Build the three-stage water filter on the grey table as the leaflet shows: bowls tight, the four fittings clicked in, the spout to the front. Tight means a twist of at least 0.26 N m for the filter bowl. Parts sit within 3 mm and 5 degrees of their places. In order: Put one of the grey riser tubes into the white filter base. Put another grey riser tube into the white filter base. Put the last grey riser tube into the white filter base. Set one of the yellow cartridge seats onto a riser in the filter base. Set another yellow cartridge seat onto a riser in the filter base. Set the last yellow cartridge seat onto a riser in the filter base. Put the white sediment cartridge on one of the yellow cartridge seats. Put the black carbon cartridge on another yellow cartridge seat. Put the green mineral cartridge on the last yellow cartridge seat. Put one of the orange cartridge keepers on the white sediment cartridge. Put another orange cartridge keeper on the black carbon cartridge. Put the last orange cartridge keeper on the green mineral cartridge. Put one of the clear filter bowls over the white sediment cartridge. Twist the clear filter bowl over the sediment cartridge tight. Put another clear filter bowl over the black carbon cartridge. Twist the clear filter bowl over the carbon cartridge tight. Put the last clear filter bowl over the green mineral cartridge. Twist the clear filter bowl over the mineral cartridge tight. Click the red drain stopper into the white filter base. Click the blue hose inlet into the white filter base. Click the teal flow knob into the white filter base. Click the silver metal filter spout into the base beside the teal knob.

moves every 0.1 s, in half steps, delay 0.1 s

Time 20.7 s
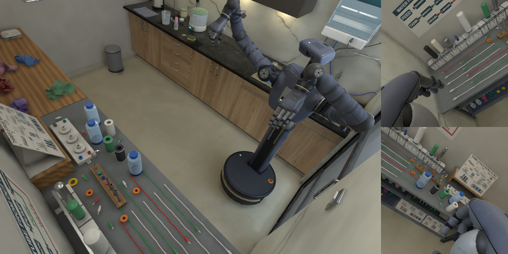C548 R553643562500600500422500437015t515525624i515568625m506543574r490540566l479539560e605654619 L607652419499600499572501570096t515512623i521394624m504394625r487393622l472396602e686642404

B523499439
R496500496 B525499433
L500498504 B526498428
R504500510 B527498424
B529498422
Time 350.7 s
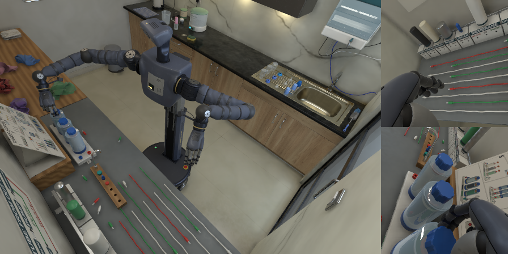C548 R310753498500600501526501403039t514519624i524573625m507574625r490540563l479539557e350696581 L521715405500600500526500597096t515512623i521394624m504394625r487393622l472396602e597691462

R500500500500586500500l500500498
R500500500500576500500r500500497l500500498
R500500502498572500500
R500500502500570502500r500501497l500501498
R500500502500570502500
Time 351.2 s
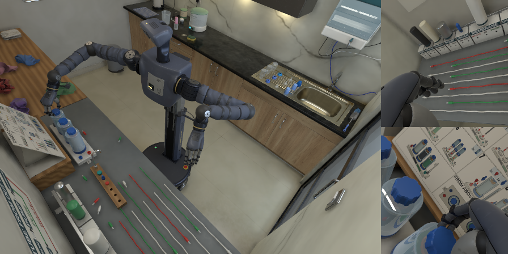C548 R310753498500600500454500411039t514519624i524573625m506574625r490540559l479540554e353692591 L521715405500600500526500597096t515512623i521394624m504394625r487393622l472396602e597691462

R500500502500564500500
R498500502500556500500t507531491m499482494r500501498l500501498
R498500502502552500500
R498500504502550500500
R498500504502550500500t512531491r500502499e490502476
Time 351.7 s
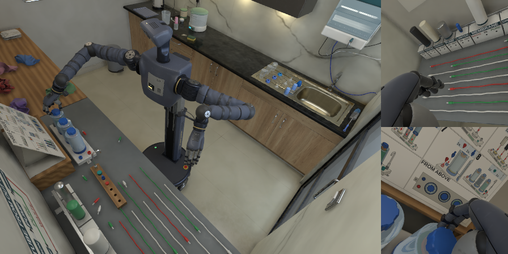C548 R311753497500600500416500446039t509520624i525572625m507575626r490542556l478541551e352693589 L521715404500600500526500597096t515512623i521394624m504394625r487393622l472396602e597691463

R498500506502550500500
R500500506500544500500
R500500506502532500500t516531491m498480493
R500500506502524500500t519531491
R500498504498496500500t521531491i495485496
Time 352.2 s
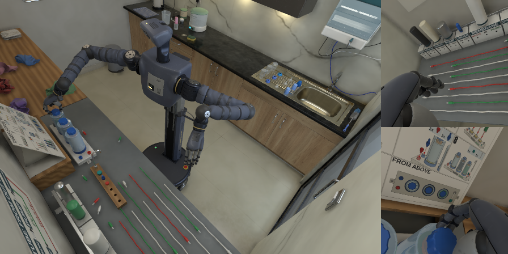C548 R310753497500600499403499475037t505521623i527570625m507575626r490543556l478541551e350694583 L521715404500600500526500597096t515512623i521394624m504394625r487393622l472396602e597691463

Rt523531490
hold
hold
Rt522532490i495483495
Rt514521495i497489497m499487496
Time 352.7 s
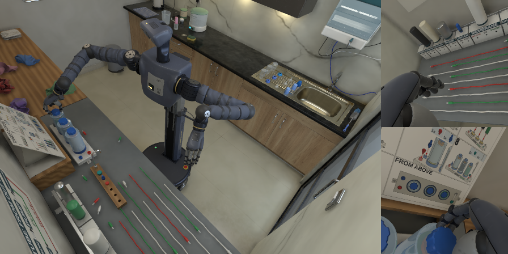C548 R310753497500600498405499468038t508520624i526571625m506575626r490543556l478541551e351694585 L521715404500600500526500597096t515512623i521394624m504394625r487393622l472396602e597691462

Rt504505500i499497500m500497500
R500496502t500499500i500501500m500501500
Rt500498500i500503500m500502500
R500490502t500497500i499503500m500503500
R500472500t501495500i499506500m500504500r500499501l500500501
R504456496502500500500t504494500i498507499m500505499r500498504l500500503
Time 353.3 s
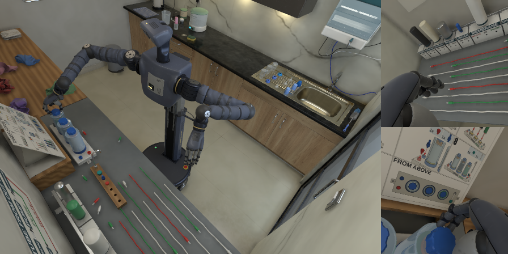C548 R310751498500600499405499470045t508517624i527575626m506578626r490543556l478541551e351693585 L521715405500600500526500597096t515512623i521394624m504394625r487393622l472396602e597691462

R510450486504498500500t505496500i498505499m500501499l500499503
R518456468504494500500t505499501i498502500r500498506l501498506
R532474444506492502500t504501501r500499504l501499503
R546492424510490504500i499499500r500500504l500500503
R556500414512488504500r500500502l500500502e484514414
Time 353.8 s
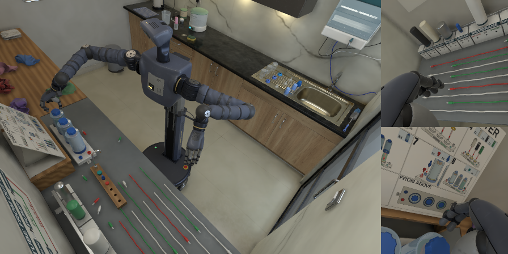C548 R316741489498600503406499465053t514513625i524581625m506580625r490540563l479540557e348694575 L521715405500600500526500597096t515512623i521394624m504394625r487393622l472396602e597691462

R560504410512486504500r500500502e488510404
R564504410512486506500r500500502e494510398
R566504412512486506500l501500501e500508398
R568504414512486506500
R568504416512486506500
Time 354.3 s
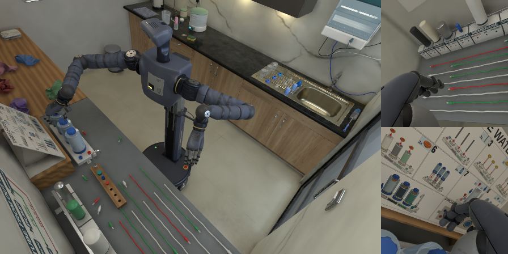C548 R333742465492599514411500454052t515513625i524580625m506580625r490541566l479540559e347697547 L521715405500600500526500597096t515512623i521394624m504394625r487393622l472396602e597691462

R572504418512486506500
R574504420510488506500
R576504420510488506500e534498404
R574506424510486508500e540494406
R570508432510488508500e542496418
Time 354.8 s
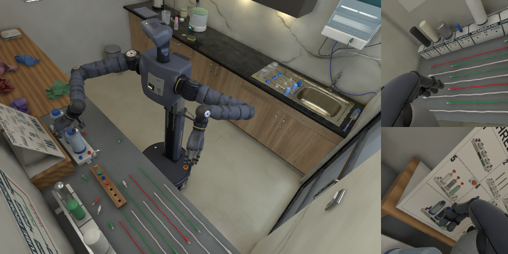C548 R355743441483596524419500442052t515513625i524580625m506580625r490541566l479540559e356698520 L521715405500600500526500597096t515512623i521394624m504394625r487393622l472396602e597691462

R560514444508490506500
R542526462504492504500
R524532480502496502500
R510520492500498500500
hold
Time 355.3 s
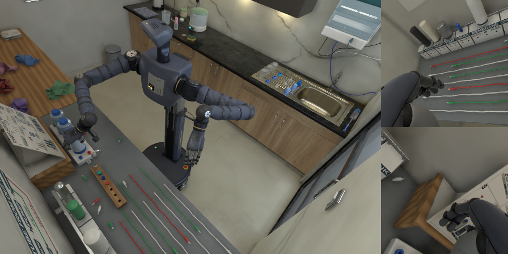C548 R365749431478594527422500437052t515513625i524580625m506580625r490541566l479540559e363700508 L521715405500600500526500597096t515512623i521394624m504394625r487393622l472396602e597691462

hold
hold
hold
hold
B500500506
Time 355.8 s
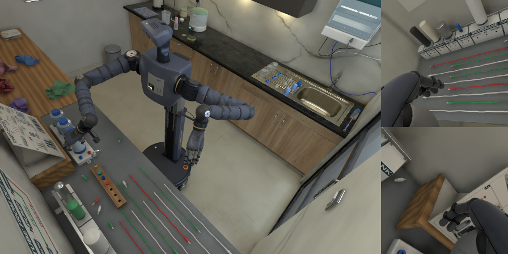C548 R365749431479594527422500437052t515513625i524580625m506580625r490541566l479540559e363700509 L521715405500600500526500597096t515512623i521394624m504394625r487393622l472396602e597691462

B500500520
B500500537
R506498498 L506500500 B500500552
B500500561
B500500565
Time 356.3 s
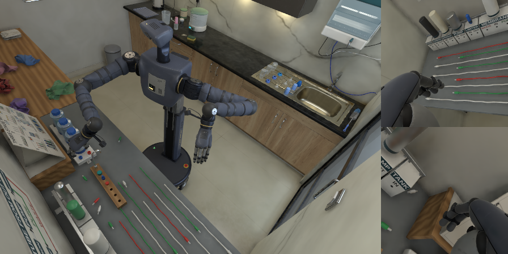C548 R383749414475594523433500426052t515513625i524580625m506580625r490541566l479540559e370700491 L541715412500600500511500599096t515512623i521394624m504394625r487393622l472396602e607691480

R500500500 L502500502 B500500562
B500500555
B500500544
L496498500 B500500529
R496500502 L496500498 B500500512
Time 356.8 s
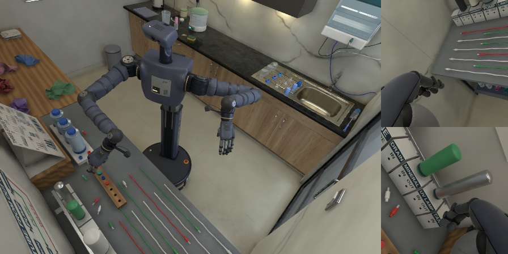C548 R408749398471594518447500415052t515513625i524580625m506580625r490541566l479540559e381700470 L564715424500600500493500600096t515512623i521394624m504394625r487393622l472396602e616691505

R494500502 L494500498
hold
hold
hold
hold
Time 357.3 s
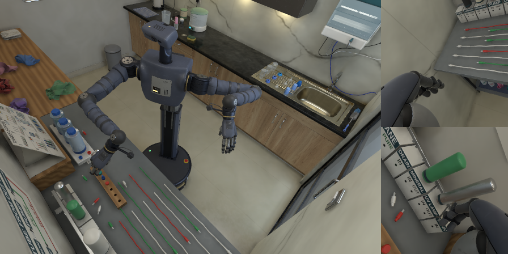C548 R409749398471594518448500415052t515513625i524580625m506580625r490541566l479540559e381700470 L564715425500600500492500600096t515512623i521394624m504394625r487393622l472396602e616691505

hold
Rt500497500i499504501m500495498
Rt500490501i497512502m499482489
Rt500481500i494517501m499469471
Rt500479498i494518498m500470458
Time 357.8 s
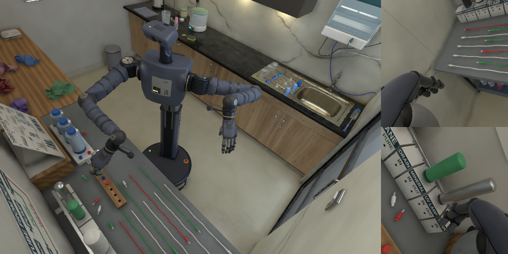C548 R409749398471594518448500415056t515507625i522589627m505567618r490541566l479540559e381700470 L564715425500600500492500600096t515512623i521394624m504394625r487393622l472396602e616691505

Rt501485498i495513497m501485465
Rm501495480
Rt500497499m501499492
hold
R500502500t499508501i499496501
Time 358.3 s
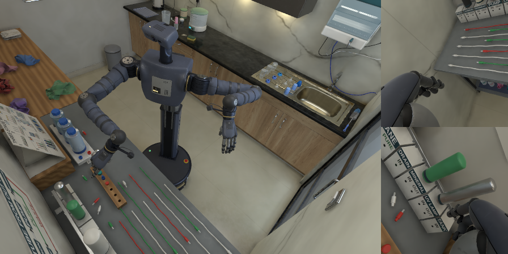C548 R409749398471594518448500415071t515488623i516606624m506544575r490541566l479540559e381700470 L564715425500600500492500600096t515512623i521394624m504394625r487393622l472396602e616691505

R500516502t500516501i499489501
R500536502t500516501i499488501
R498562502t500512500i500487500
R500580504t500513500i500487500
R500590504500498500500t500515500i500487500
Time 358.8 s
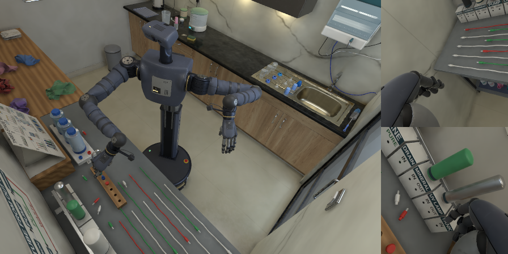C548 R409759398471594518448501415045t515507624i515589625m506543575r490541566l479540559e382707471 L564715425500600500492500600096t515512623i521394624m504394625r487393622l472396602e616691505

R500592504t500513500i500487500e510540508
R500590504t500499500i500499500e514536506
R502584504t501506499i501492499m500500498r500500499l500500499e518538504
R502568504t501500500i500497500m500500499r500499500l500499500e514530504
R500550504498498500500t500503500i500496500
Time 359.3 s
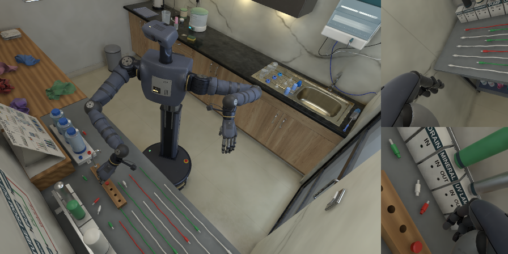C548 R409783399471594518449501414025t515520624i515575625m506543574r490541565l479540559e386717472 L564715425500600500492500600096t515512623i521394624m504394625r487393622l472396602e616691505

R500526502t500504500i500496500
Rt501517497i502484497m500500498r500501498l500501498
Rt500504500i500496500m500500501r500501500l500501500
Rt499496501i499503501r500500501l500500501
hold
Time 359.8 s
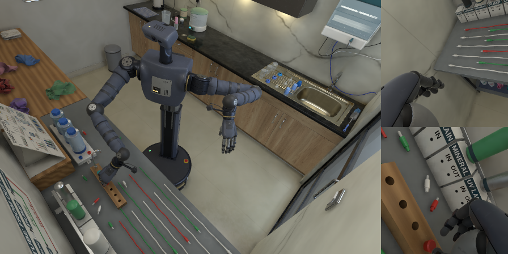C548 R409788399470594517450500414014t515527624i515568625m506543574r490540565l479539559e386718473 L564715425500600500492500600096t515512623i521394624m504394625r487393622l472396602e616691505

hold
R496510500
R494520502i500501500
R494526506
R492526506
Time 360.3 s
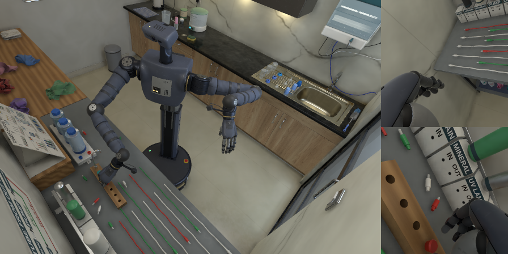C548 R408792400470594517450500414021t515522625i515572625m506543574r490540566l479539560e387720473 L564715425500600500492500600096t515512623i521394624m504394625r487393622l472396602e616691505

R492526506500502500500
R492522504
R496512502
hold
hold
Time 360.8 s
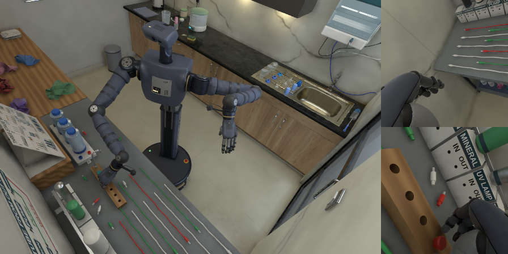C548 R406796401470594518449500414021t515522625i515572625m506543574r490540566l479539560e387722474 L564715425500600500492500600096t515512623i521394624m504394625r487393622l472396602e616691505

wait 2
Rt500507500i500495500
hold
Rt500506500i500495500
Rt500506500i500494500
hold
Rt500505500i500494500
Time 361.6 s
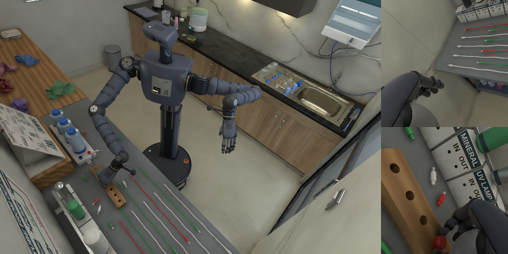C548 R406796401470594518449500414009t515530625i515565626m506543574r490540566l479539560e387722474 L564715425500600500492500600096t515512623i521394624m504394625r487393622l472396602e616691505

Rt500503499i500497499
Rt501507498i501493498m500500499r500500499l500500499
Rt501511496i502490496m500500497r500500497l501500497
Rt501512496i502488496
R500490502t501512496m500500497r500500497l501501497
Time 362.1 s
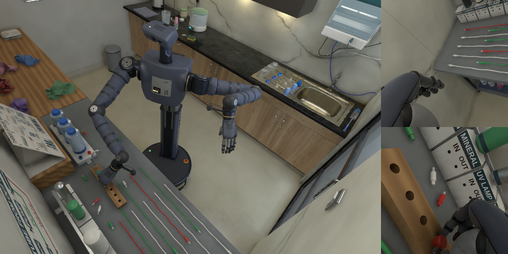C548 R406796401470594518449500414006t515532624i516563625m506544572r491540564l479539557e387722474 L564715425500600500492500600096t515512623i521394624m504394625r487393622l472396602e616691505

R500468502m500500497r500500497l501500497
R496442504500498500500m500500497l500500498e474468500
R490418508500496500500m500500497r500500497l500500498e460456506
R478406522500492500500e446452516
R466406536500488500500m500500497r499500497l500501498
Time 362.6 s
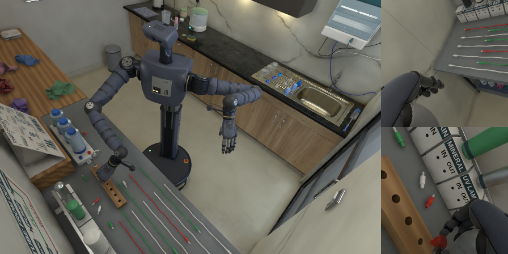C548 R405782402470594516451500413006t515532624i516563625m507544568r491540560l479539554e378714476 L564715425500600500492500600096t515512623i521394624m504394625r487393622l472396602e616691505

R458408546502486500500
R454410548502484500500m500500497r500501498l500501498
R454412550502484500500
R454414552502484500500m500501498l500501499e436446564
R452428558502480500500m500501498r499501499
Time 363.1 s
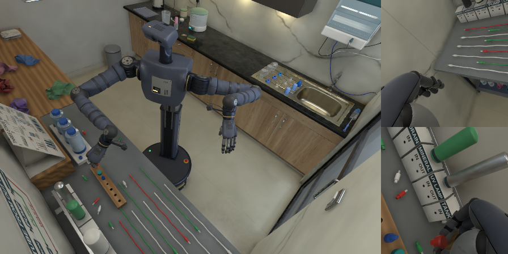C548 R392754416467594511466499406006t515532624i515563625m507544564r491541557l479541551e359700491 L564715425500600500492500600096t515512623i521394624m504394625r487393622l472396602e616691505

R446454568502478500500
R442486574500476498500
R442514574500476498500r500502499
R448542570502478500500
R458568562500480500500
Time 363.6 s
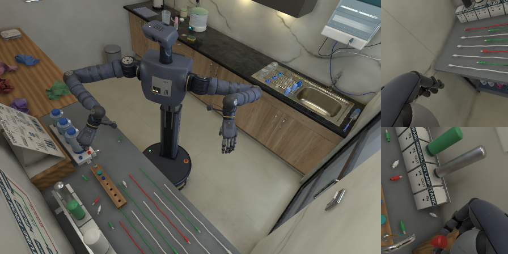C548 R377753435466594504487500401006t515532624i515563625m507545563r490543556l478541551e346696519 L564715425500600500492500600096t515512623i521394624m504394625r487393622l472396602e616691505

R464586556500482500500
R466590554500484500500
R468590554500484500500
R470590552500484500500
R476582542500488498500
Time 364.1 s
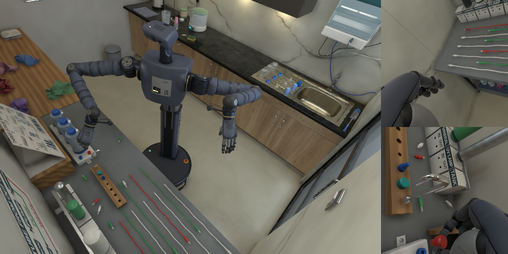C548 R368775448465594499502500400006t515532624i515563625m507545563r490543556l478541551e344698537 L564715425500600500492500600096t515512623i521394624m504394625r487393622l472396602e616691505

R484568526500492498500e500504510
R492546512500496500500
hold
R502504500
hold
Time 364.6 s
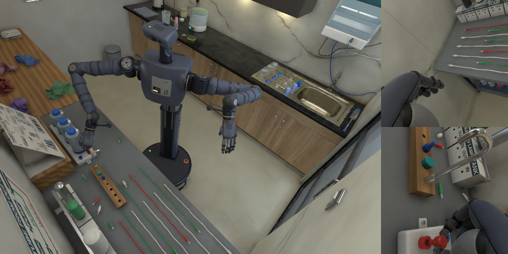C548 R365788453466594498507500400006t515532624i515563625m507545563r490543556l478541551e344700538 L564715425500600500492500600096t515512623i521394624m504394625r487393622l472396602e616691505

hold
hold
hold
R500504500
R500508502
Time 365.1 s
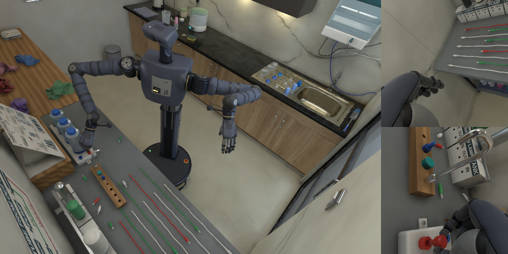C548 R365788453466594498507500400006t515532624i515563625m507545563r490543556l478541551e344700538 L564715425500600500492500600096t515512623i521394624m504394625r487393622l472396602e616691505

R500510502
R500512502
R500512502
R500512500
R498510500
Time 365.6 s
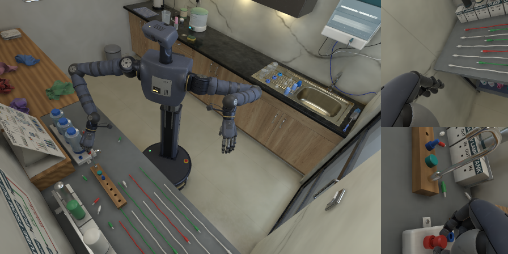C548 R365791454466594498507500400006t515532624i515563625m507545563r490543556l478541551e344701537 L564715425500600500492500600096t515512623i521394624m504394625r487393622l472396602e616691505

R500510500
R500512500500498500500
R500510502
R500506502
hold
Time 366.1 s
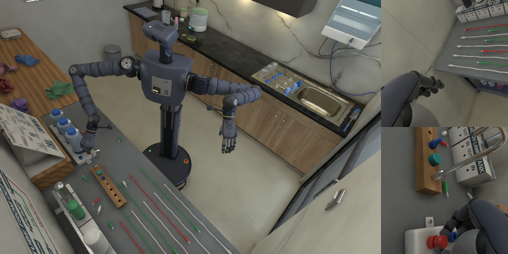C548 R365793454466594497508500400006t514532624i515562625m507545563r490543556l478541551e345702536 L564715425500600500492500600096t515512623i521394624m504394625r487393622l472396602e616691505

hold
Rt502507498i501493498
R498502502t500501500i500499500
R498500502t500499500i500501500
R500498500t500497500i500502500
R500490500t500497500i500503500
R500482500
